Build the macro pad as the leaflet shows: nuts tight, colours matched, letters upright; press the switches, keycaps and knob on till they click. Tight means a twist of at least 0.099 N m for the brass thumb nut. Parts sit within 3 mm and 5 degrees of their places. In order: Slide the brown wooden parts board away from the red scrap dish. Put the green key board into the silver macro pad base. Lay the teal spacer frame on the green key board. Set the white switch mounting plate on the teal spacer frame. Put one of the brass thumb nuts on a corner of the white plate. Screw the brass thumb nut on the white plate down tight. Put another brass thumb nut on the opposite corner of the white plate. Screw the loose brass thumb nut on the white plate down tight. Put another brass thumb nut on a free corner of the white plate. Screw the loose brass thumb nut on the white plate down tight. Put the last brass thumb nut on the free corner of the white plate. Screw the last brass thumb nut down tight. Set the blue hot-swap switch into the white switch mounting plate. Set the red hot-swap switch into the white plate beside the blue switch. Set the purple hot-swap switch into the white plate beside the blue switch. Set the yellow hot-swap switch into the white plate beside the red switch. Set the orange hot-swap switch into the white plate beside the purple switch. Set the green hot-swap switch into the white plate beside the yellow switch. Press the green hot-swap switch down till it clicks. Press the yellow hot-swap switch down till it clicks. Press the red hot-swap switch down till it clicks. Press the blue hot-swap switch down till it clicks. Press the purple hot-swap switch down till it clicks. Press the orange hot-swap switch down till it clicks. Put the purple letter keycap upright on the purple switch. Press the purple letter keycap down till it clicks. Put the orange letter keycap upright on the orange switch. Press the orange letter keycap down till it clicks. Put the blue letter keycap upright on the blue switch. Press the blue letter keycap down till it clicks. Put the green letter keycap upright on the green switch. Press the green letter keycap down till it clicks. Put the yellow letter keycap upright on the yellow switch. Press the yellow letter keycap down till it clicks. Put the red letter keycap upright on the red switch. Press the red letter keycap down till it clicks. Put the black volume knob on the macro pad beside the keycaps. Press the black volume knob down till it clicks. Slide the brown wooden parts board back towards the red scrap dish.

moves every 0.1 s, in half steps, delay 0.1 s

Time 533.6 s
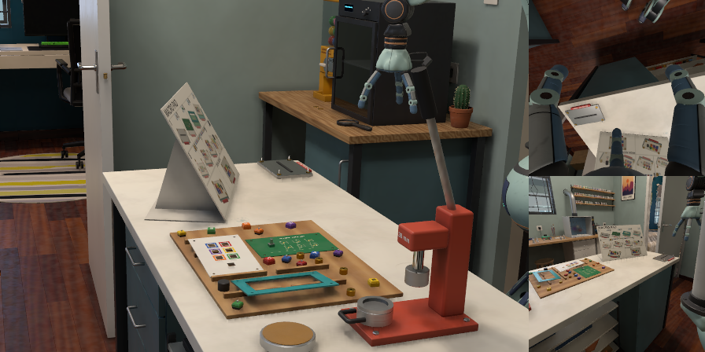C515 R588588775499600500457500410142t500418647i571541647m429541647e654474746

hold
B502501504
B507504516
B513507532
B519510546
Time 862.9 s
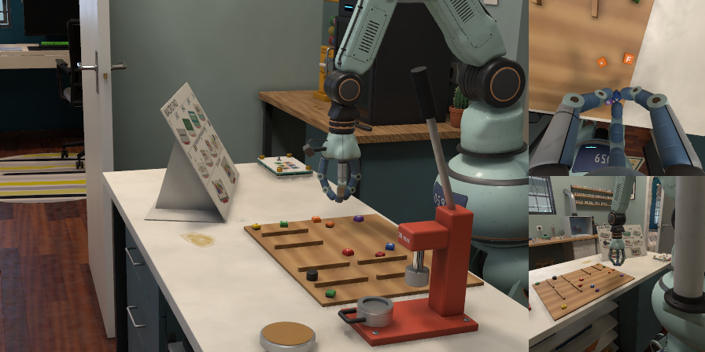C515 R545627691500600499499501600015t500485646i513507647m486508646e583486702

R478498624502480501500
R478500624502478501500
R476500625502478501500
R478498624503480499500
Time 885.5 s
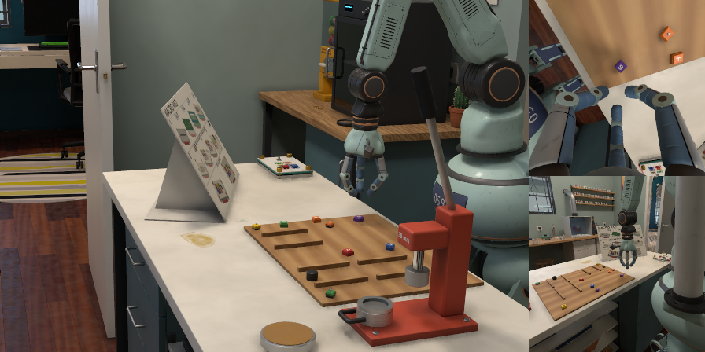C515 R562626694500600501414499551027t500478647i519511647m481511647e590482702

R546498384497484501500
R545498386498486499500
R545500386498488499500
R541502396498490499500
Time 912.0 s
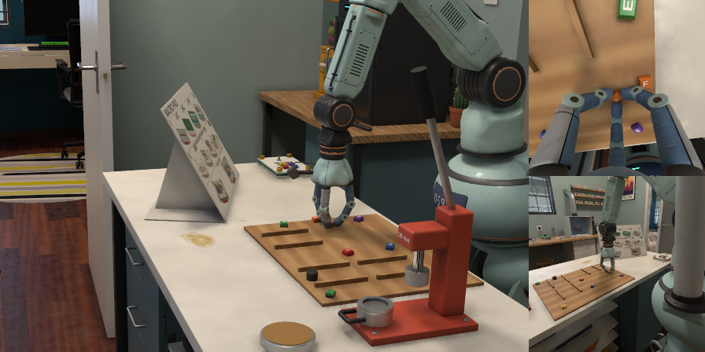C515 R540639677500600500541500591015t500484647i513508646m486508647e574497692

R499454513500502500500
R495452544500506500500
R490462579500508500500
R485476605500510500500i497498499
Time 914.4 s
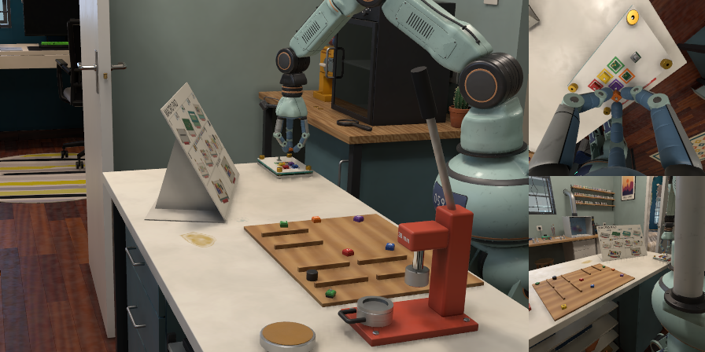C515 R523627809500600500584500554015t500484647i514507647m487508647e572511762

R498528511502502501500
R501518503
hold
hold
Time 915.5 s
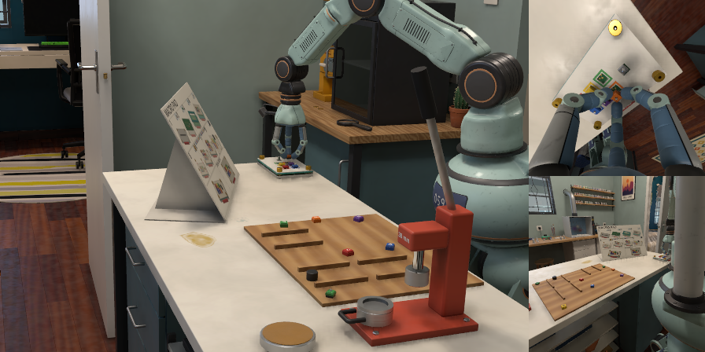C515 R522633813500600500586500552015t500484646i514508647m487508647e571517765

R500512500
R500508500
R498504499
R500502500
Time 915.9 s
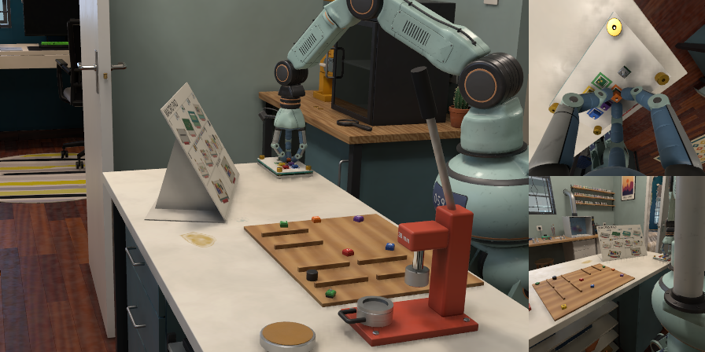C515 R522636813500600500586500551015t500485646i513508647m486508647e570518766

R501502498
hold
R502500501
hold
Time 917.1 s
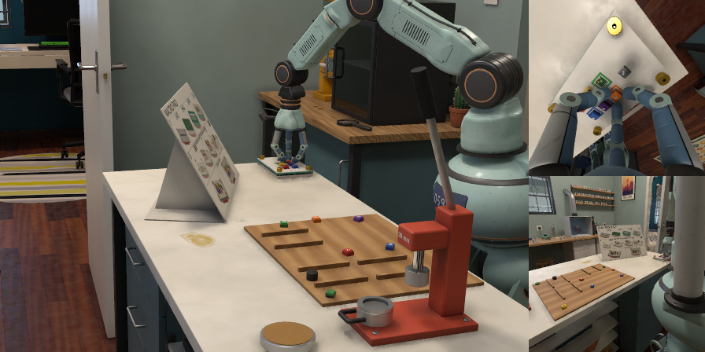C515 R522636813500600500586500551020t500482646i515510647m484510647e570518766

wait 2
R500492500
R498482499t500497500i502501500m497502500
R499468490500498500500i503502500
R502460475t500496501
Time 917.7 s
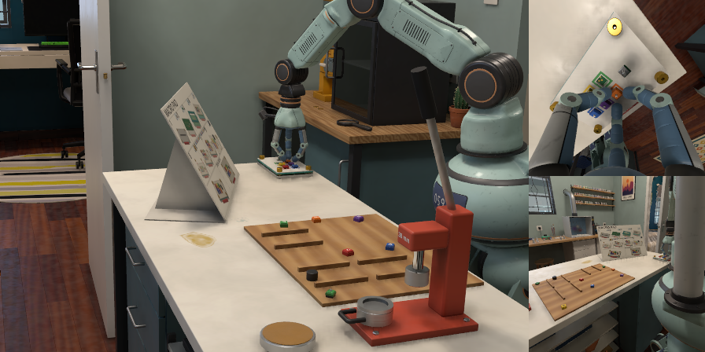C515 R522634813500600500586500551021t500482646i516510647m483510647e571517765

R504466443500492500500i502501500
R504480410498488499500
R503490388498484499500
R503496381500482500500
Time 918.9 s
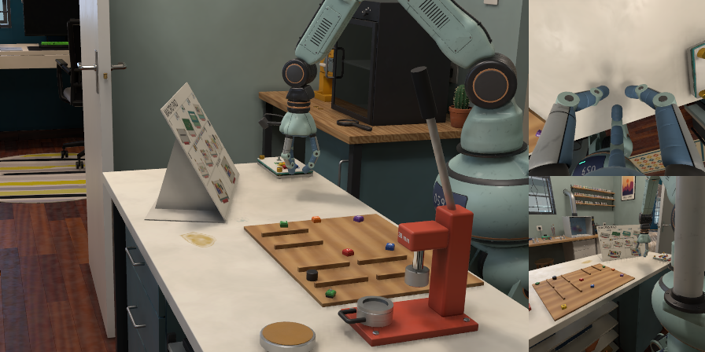C515 R525627747500600501559499581028t500478647i519511647m481511647e573494729

R504498379497470501500
R503498373497470501500
R505500375498468499500
R503500373500468500500
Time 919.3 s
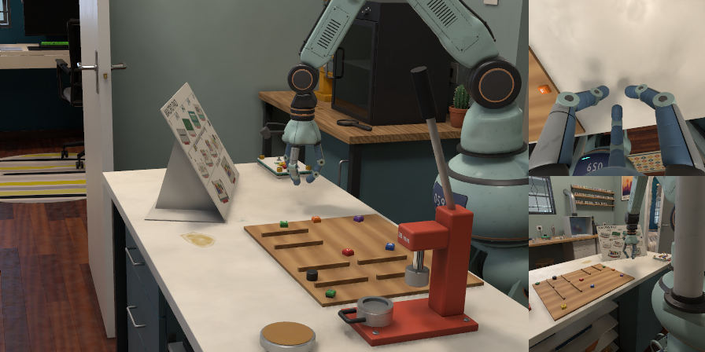C515 R526627721500600500539500592028t500478647i519511647m481511647e574492716

R503498373498468499500
R504498376497468501500
R503500381497468501500
R504500376498466499500
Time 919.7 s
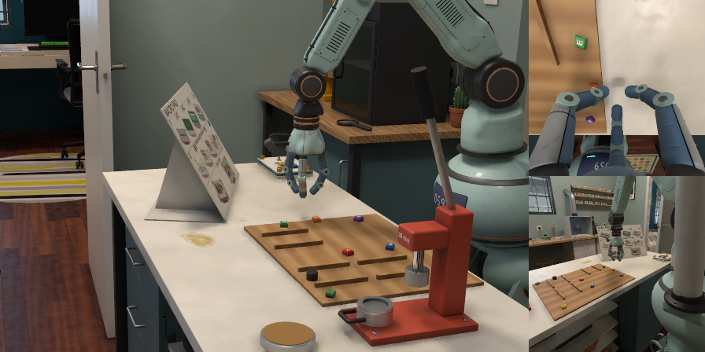C515 R526627693500600501516499599028t500478647i519511647m481511647e576492702

R503498378498468499500
R502500375498468499500
R504500376497470501500
R505500375497470501500
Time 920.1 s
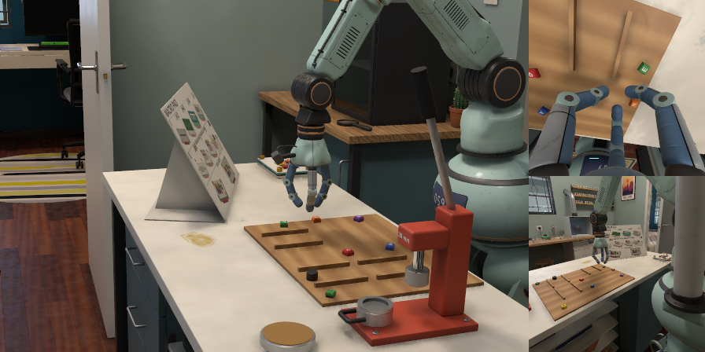C515 R527626666500600501491499600028t500478647i519511647m481511647e576495690

R503498373500470500500
R502498375500470500500
R502500375497472501500
R504500376497472501500
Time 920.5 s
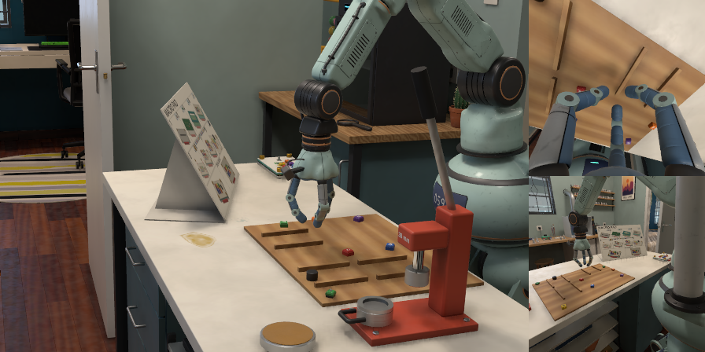C515 R528626639500600501469499595028t500478647i519511647m481511647e577502676

R504500376498474499500
R504498376498476499500
R503500378499478502500
R504500379499480502500
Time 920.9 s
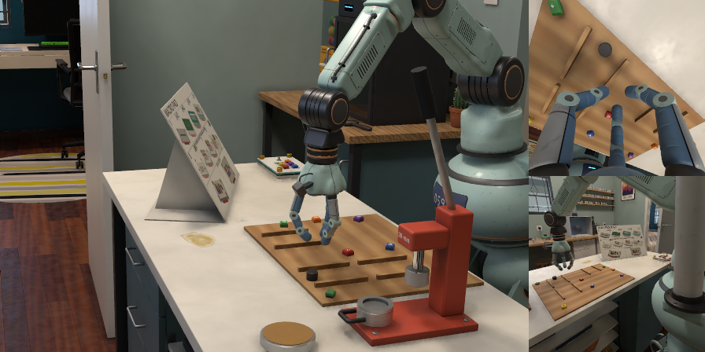C515 R529626612500600501451500587028t500478647i519511647m481511647e578512663

R504502386497482501500
R502504397498484499500
R501516417498488499500
R502528442497492501500
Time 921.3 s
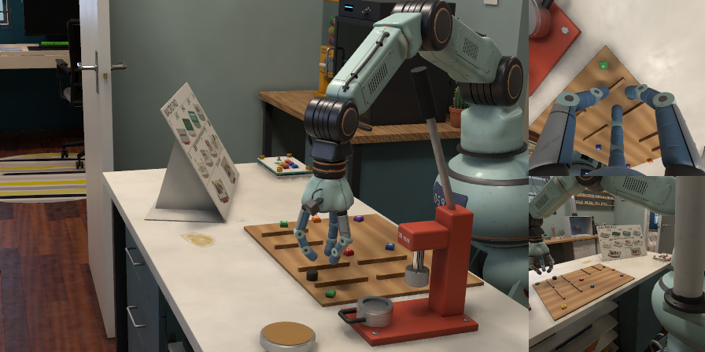C515 R530626587500600501439500579028t500478647i519511647m481511647e579529650

R500532467499494502500
R499530487
R499518497
R500506500
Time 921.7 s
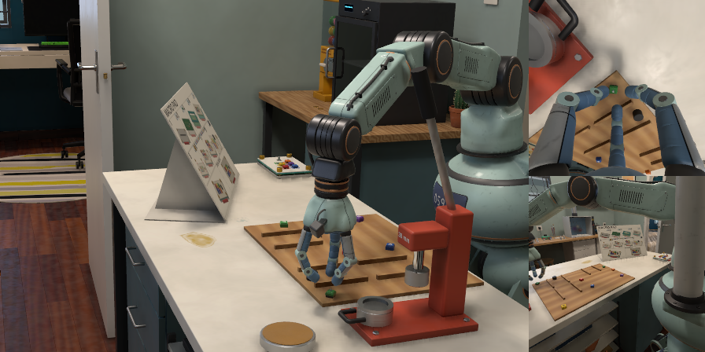C515 R531632579500600501435500576028t500478647i519511647m481511647e579542645

hold
hold
hold
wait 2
R506502502500542500500
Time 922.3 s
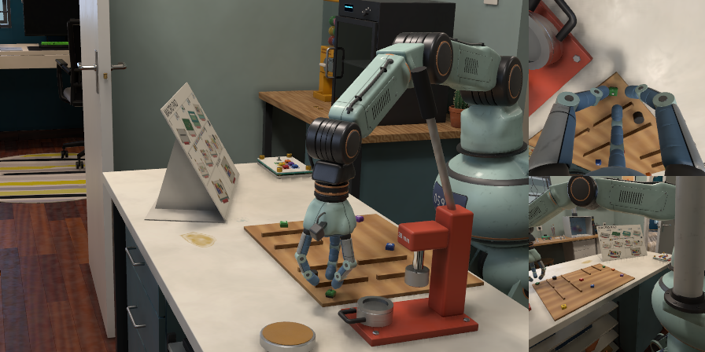C515 R531633579500600500435500576028t500478647i519511647m481511647e579542645

R513506501499580502500
R511512502499558502500
R504516500500520500500
R500520500
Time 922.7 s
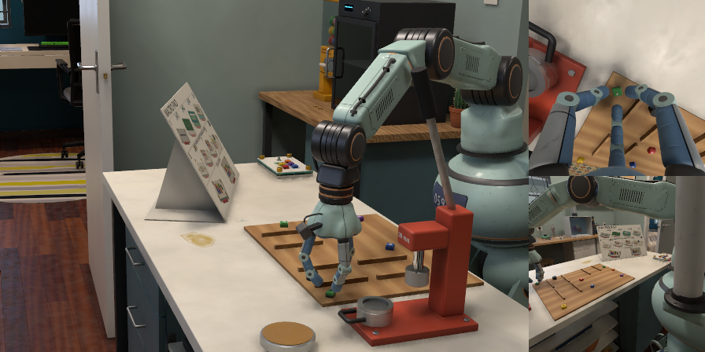C515 R533635579500600500469500595028t500478647i519511647m481511647e580540645

R500520500
R500520500
R500516500
R500510500
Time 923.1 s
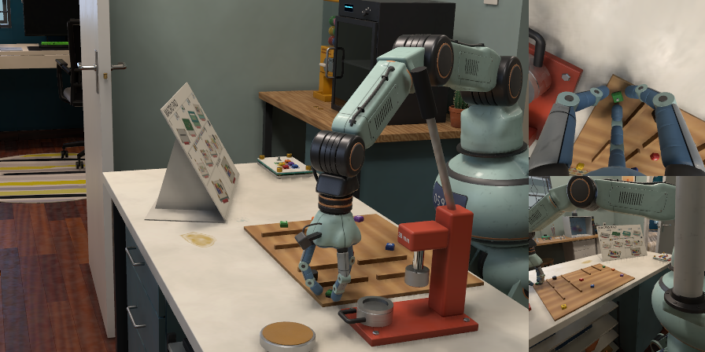C515 R533639579500600500469500595028t500478647i519511647m481511647e580543644

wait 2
R500500500
R498498499t500506500i496497500m504497500
hold
R500498500t500506500i496497500m505497500
Rt500501499i495498500m505497500
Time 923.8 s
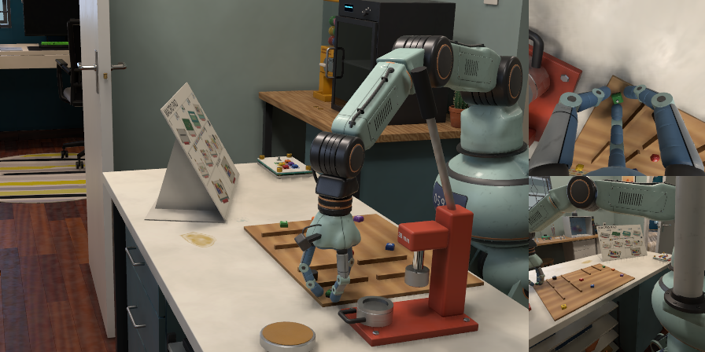C515 R532639579500600500469500595022t500481647i517509647m483509647e580543644

Ri495498500m505498500
Rt500501499i499500499m501500499
Rt500506498i497498497m504498497
Rt500507498i498498498
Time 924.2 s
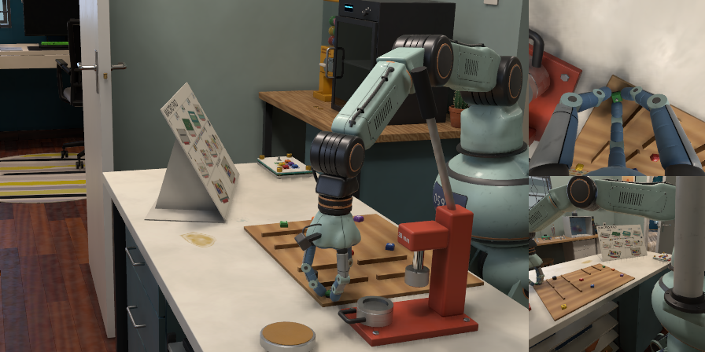C515 R532639579500600500469500595016t500482647i513508647m487508647e580543644

Rm503497498
Ri497497499
hold
hold
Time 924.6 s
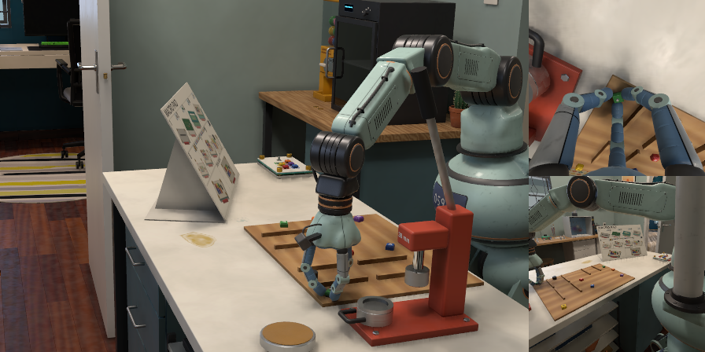C515 R532639579500600500469500595015t500484647i513508646m487508646e580543644

R500494500
R500486500
R500468504
R499454513
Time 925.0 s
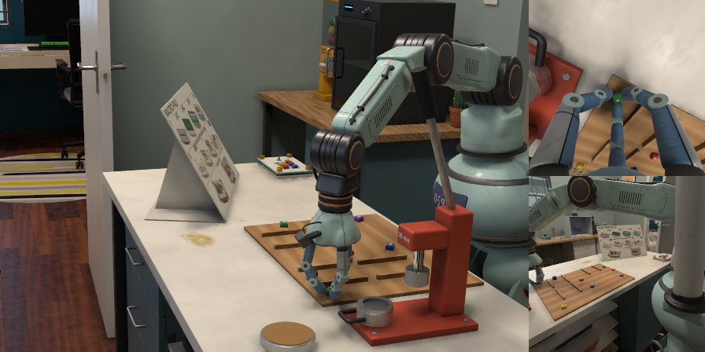C515 R532638579500600500469500595015t500484647i513508646m487508646e580542644

R497452546500498500500
R496462581500494500500
R493476607500492500500
R491490621501492498500
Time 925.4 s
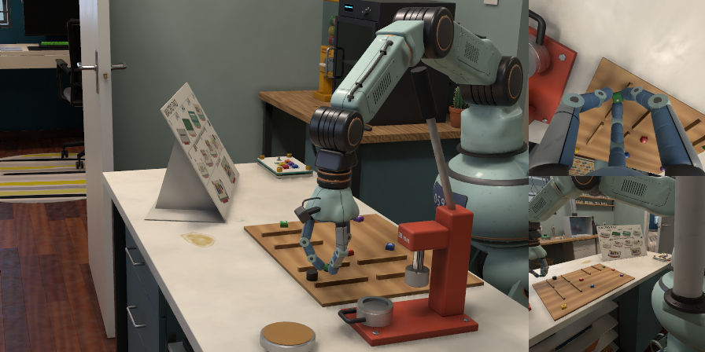C515 R532629588499600500467500594015t500484647i513508646m487508646e580527651

R491498625501490498500m501497499
R493500626501490498500
R492498623501490498500
R492498623503488499500
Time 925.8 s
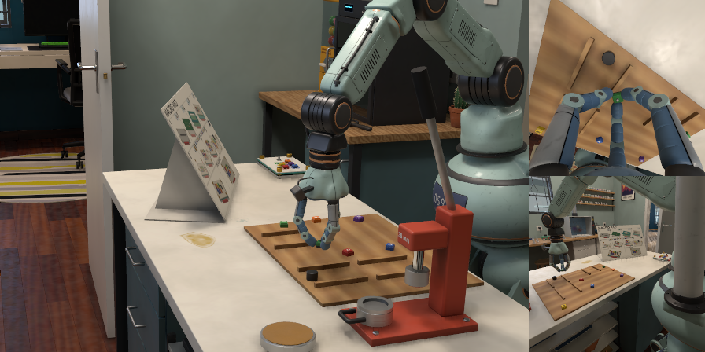C515 R530627615500600499460501592015t500484647i513508646m487508646e578511664

R492500623503488499500
R491500625501488498500
R491498625500486500500
R491498625500486500500
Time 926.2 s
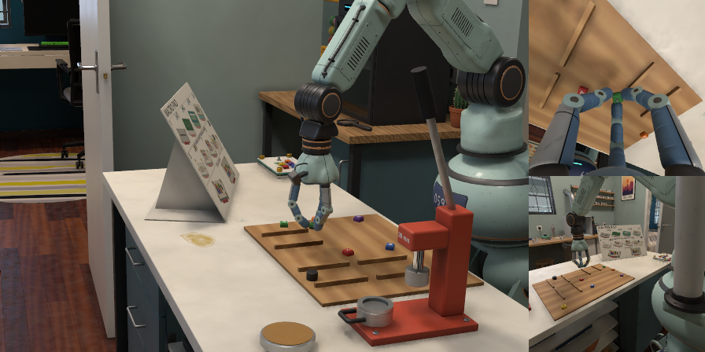C515 R528627642500600499452501588015t500484647i513508646m487508646e576501678

R491498621503486499500
R491498625503486499500
R491500625501486498500
R491500625501486498500
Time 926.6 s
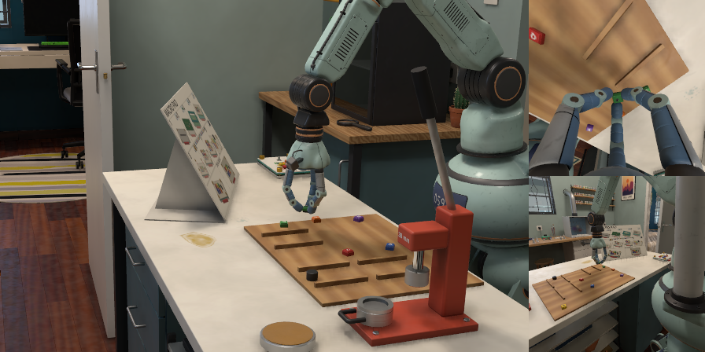C515 R526627669500600499443500582015t500484647i513508646m487508646e575496691

R492500623502484501500
R490498622502484501500
R491498625503486499500
R491500625501486498500
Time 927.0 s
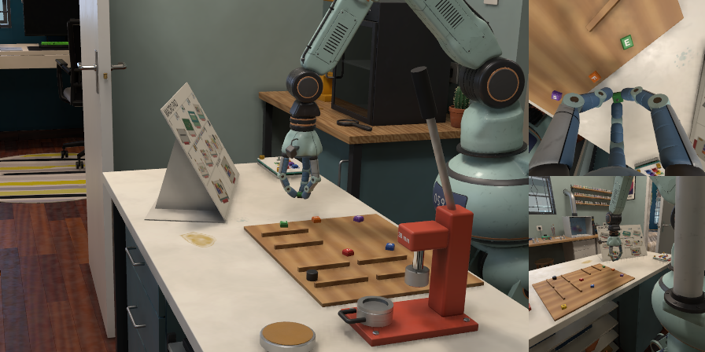C515 R524627696500600499434500575015t500484647i513508646m487508646e574493704

R490500622500484500500
R490498622502484501500
R491498625502486501500
R491500621503486499500
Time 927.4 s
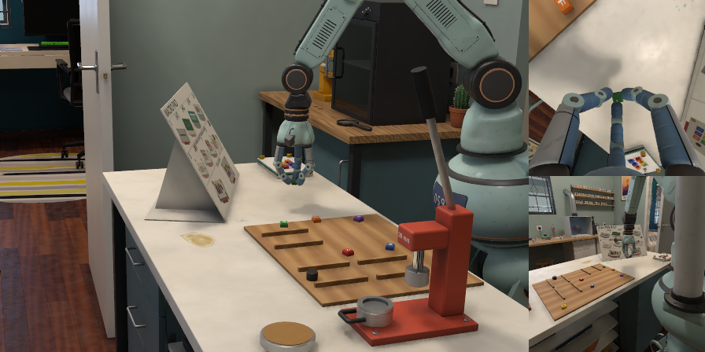C515 R521626724500600499426500567015t500484647i513508646m487508646e573493717

R490500622503486499500i498496498
R491500625502486501500
R490498627500488500500
R490498622501488498500
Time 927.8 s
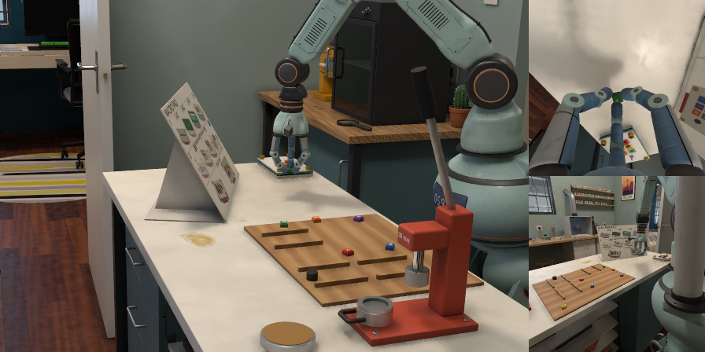C515 R520626751500600499419500559015t500484647i513508646m487508646e572496731

R490498622503488499500
R490500622502490501500
R491500625502490501500
R490500622502490501500
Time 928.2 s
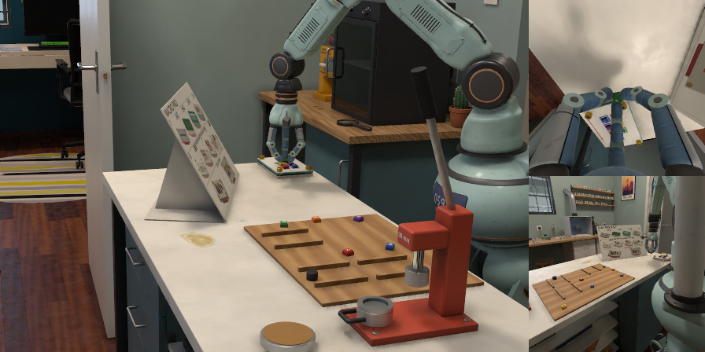C515 R518626778500600499415501552015t500484647i513508646m487508646e570502745

R490500615502492501500
R492504602502494501500
R495516582502494501500
R495528559
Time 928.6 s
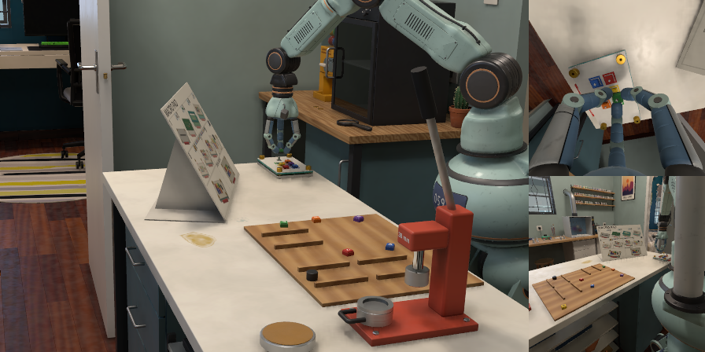C515 R516626802500600499411500546015t500484647i513508646m487508646e570512758

R496532533503498499500
R499530513
R499518502i499497499
R500506500
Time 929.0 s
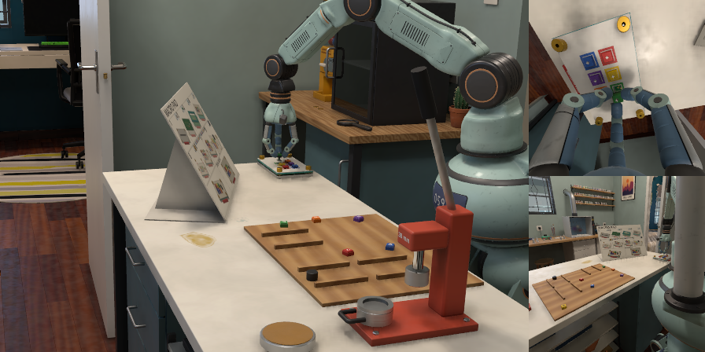C515 R515632811500600500410500544015t500484647i513508646m487508646e568519764

hold
hold
hold
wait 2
R499506497
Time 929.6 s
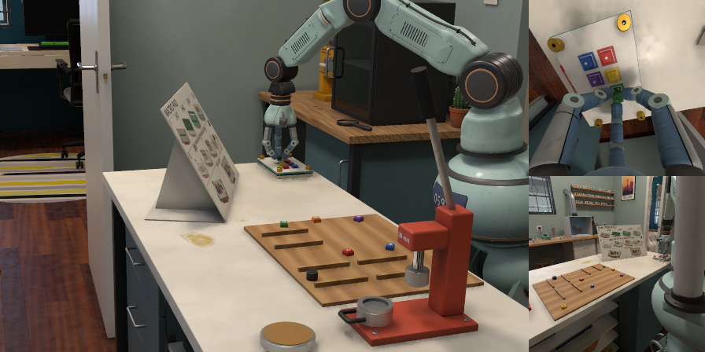C515 R515633811500600500410500545015t500484647i513508646m487508646e568520764

R499512497
R501514498
R500510500
R499506502
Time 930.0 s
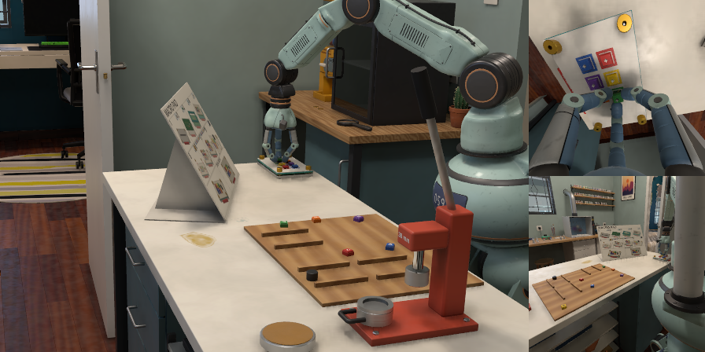C515 R515635811500600500410500545015t500484647i513508646m487508646e567521764

R499504502
R500502500
R501502498
hold
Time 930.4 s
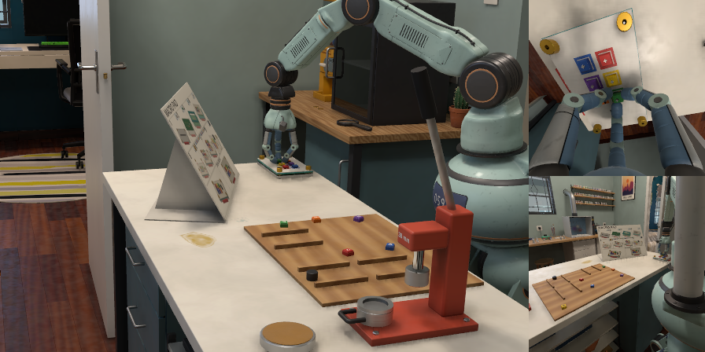C515 R515636811500600500410500545015t500484647i513508646m487508646e567521764

hold
hold
Rt500504498i499498499m502498499
Rt500501500i500499500m501499500
Rt500499500i501501500m499501500
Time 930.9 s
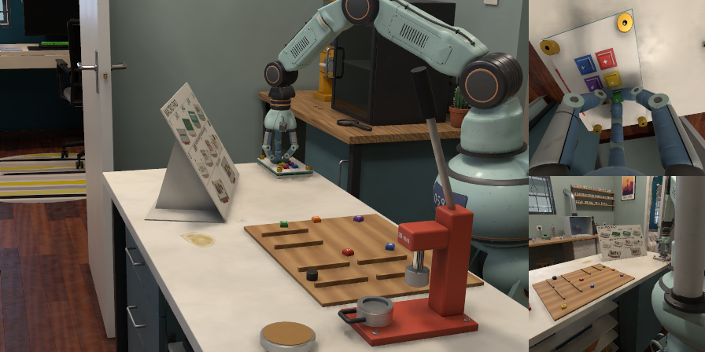C515 R515636811500600500410500545015t500484647i513508646m487508646e567521764

Rt500497500i503501500m497501500
hold
Ri502501500
Rt500499500
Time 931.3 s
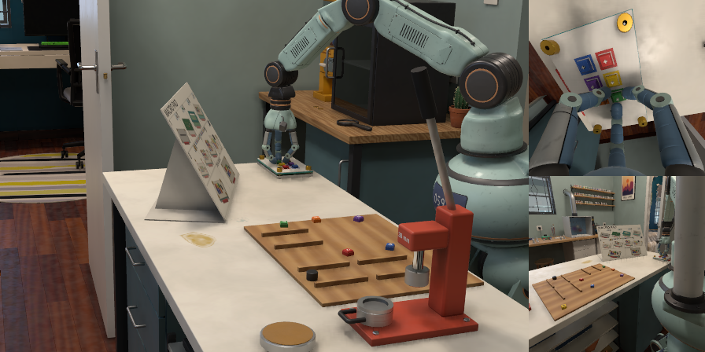C515 R515636811500600500410500545020t500481647i516509646m485509646e567521764

Rt500499500
hold
Ri499500500
hold
R499498502
R499492502
R500486500i501500500
R498478499
